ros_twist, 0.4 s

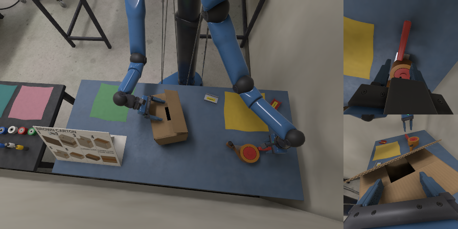R 508 136 212, -30 81 -50, 94 35 0, 94. L 404 739 120, -1 0 -100, 88 48 0, 51. Base. Camera 755 391 1067, -28 -21 -94, -47 88 -6

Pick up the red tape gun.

right_twist: {linear: {x: 0.001, y: 0.000, z: -0.002}, angular: {x: 0.00, y: 0.00, z: 0.00}}
right_gripper: {position: 0.094}
left_twist: {linear: {x: 0.000, y: 0.000, z: -0.061}, angular: {x: 0.00, y: 0.00, z: 0.00}}
left_gripper: {position: 0.051}
cmd_vel: {linear: {x: 0.000, y: 0.000}, angular: {z: 0.000}}
